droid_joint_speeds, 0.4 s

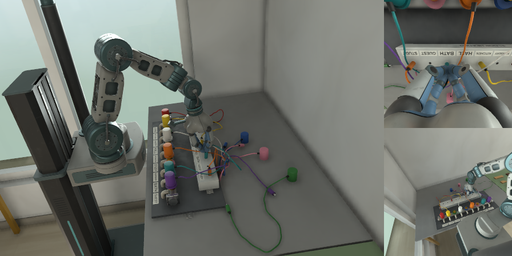R joints 85 -104 13 121 3 39 -26, 412 -66 95, 12 -1 -99, 73 68 8, 0, tips 0 -8 160, 11 0 161, 0 9 159, -12 0 159. Torso joints 581. Base. Camera 291 -1046 782, 7 85 -52, 98 -14 -10

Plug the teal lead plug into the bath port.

[-0.01, 0.01, 0.05, 0.01, 0.00, -0.05, 0.00, 1.00, 0.000, 0.000, 0.000, 0.000, 0.000, 0.000, 0.000, 0.000, 0.000, 0.000, 0.000, 0.000, -0.001, 0.000, 0.000, 0.000]
